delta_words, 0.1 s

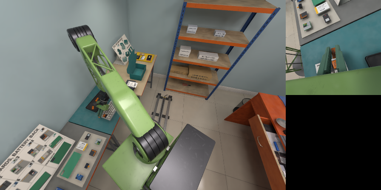R -413 922 470, -34 69 -64, -88 0 47, 13. Base. Camera 992, 0 78 62, 100 0 0

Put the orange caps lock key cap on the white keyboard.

R right 34 down 6 away 16 ccw 6 tipright 1 close 4 B500500500
